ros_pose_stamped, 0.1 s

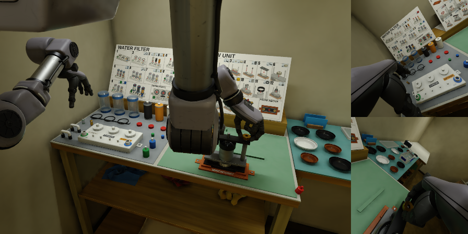R 418 -389 156, 0 0 -100, -9 -100 0, 21, tips 15 29 124, 22 65 125, 5 65 125, -12 43 55, -28 40 50. L 436 224 236, 0 0 -100, -100 0 0, 96, tips 15 12 123, 26 -105 124, 5 -106 125, -16 -106 122, -40 -102 103. Base. Camera -264 -261 569, 87 15 -47, 18 -98 1
right_pose: {position: {x: 0.4182, y: -0.3889, z: 0.1559}, orientation: {x: -0.999, y: 0.043, z: 0.001, w: 0.001}}
right_gripper: {position: 0.0207}
right_thumb: {thumb_x: 0.0152, thumb_y: 0.0291, thumb_z: 0.1237}
right_index: {index_x: 0.0221, index_y: 0.0651, index_z: 0.1250}
right_middle: {middle_x: 0.0050, middle_y: 0.0646, middle_z: 0.1252}
right_ring: {ring_x: -0.0118, ring_y: 0.0426, ring_z: 0.0554}
right_little: {little_x: -0.0278, little_y: 0.0402, little_z: 0.0503}
left_pose: {position: {x: 0.4364, y: 0.2237, z: 0.2357}, orientation: {x: -0.707, y: 0.707, z: 0.000, w: 0.000}}
left_gripper: {position: 0.0960}
left_thumb: {thumb_x: 0.0150, thumb_y: 0.0120, thumb_z: 0.1231}
left_index: {index_x: 0.0259, index_y: -0.1054, index_z: 0.1244}
left_middle: {middle_x: 0.0050, middle_y: -0.1062, middle_z: 0.1253}
left_ring: {ring_x: -0.0161, ring_y: -0.1063, ring_z: 0.1217}
left_little: {little_x: -0.0397, little_y: -0.1020, little_z: 0.1032}
base: {forward: 0.0000, left: 0.0000, turn_left: 0.000}

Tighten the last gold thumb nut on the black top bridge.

right_pose: {position: {x: 0.4176, y: -0.3886, z: 0.1557}, orientation: {x: -1.000, y: 0.030, z: 0.001, w: 0.001}}
right_gripper: {position: 0.0203}
right_thumb: {thumb_x: 0.0142, thumb_y: 0.0291, thumb_z: 0.1238}
right_index: {index_x: 0.0221, index_y: 0.0661, index_z: 0.1250}
right_middle: {middle_x: 0.0050, middle_y: 0.0656, middle_z: 0.1252}
right_ring: {ring_x: -0.0116, ring_y: 0.0426, ring_z: 0.0554}
right_little: {little_x: -0.0274, little_y: 0.0398, little_z: 0.0507}
left_pose: {position: {x: 0.4362, y: 0.2238, z: 0.2355}, orientation: {x: -0.707, y: 0.707, z: 0.000, w: 0.000}}
base: {forward: -0.0001, left: 0.0002, turn_left: 0.000}
